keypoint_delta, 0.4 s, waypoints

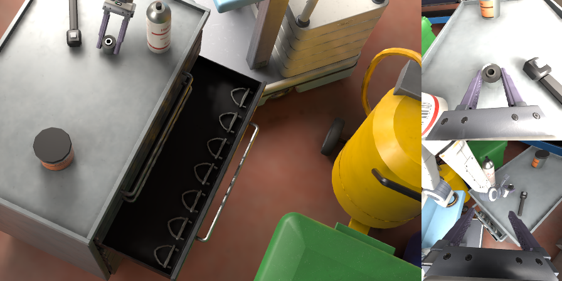R -195 1464 1191, 37 67 -64, -92 17 -35, 80. L -174 1722 882, -26 58 -77, -95 1 33, 40. Camera 1999, 6 94 33, 100 -7 0

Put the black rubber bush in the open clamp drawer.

R500500500 L496471492512498493494499501
